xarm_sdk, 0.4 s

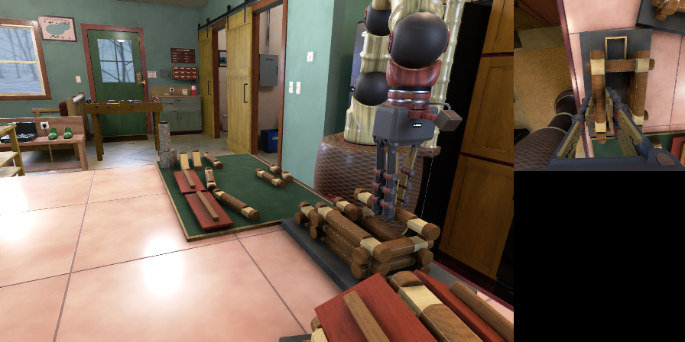R 542 322 109, 0 0 -100, 92 -39 0, 24. Camera 1075 524 331, -66 -69 -30, -73 68 1
arm.set_servo_cartesian([542.3, 321.7, 108.8, -179.8, -0.1, 67.3])
arm.set_gripper_position(154)

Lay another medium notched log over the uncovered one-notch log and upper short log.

arm.set_servo_cartesian([542.4, 319.6, 109.2, -179.8, -0.1, 67.3])
arm.set_gripper_position(1)
